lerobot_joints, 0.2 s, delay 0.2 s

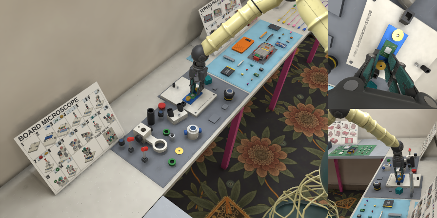R joints 131 40 13 97 -53 -46 -52, 746 -442 56, 0 1 -100, 95 -30 0, 25. Torso joints 578. Camera 677 794 1204, 13 -67 -73, -98 -20 0
{"j1.pos": 131.4, "j2.pos": 39.6, "j3.pos": 13.4, "j4.pos": 97.3, "j5.pos": -53.0, "j6.pos": -45.9, "j7.pos": -52.0, "grip.pos": 22, "t1.pos": 578.5}

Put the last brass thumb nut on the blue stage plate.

{"j1.pos": 132.2, "j2.pos": 31.0, "j3.pos": 4.4, "j4.pos": 95.6, "j5.pos": -38.4, "j6.pos": -40.1, "j7.pos": -7.8, "grip.pos": 14, "t1.pos": 578.1}
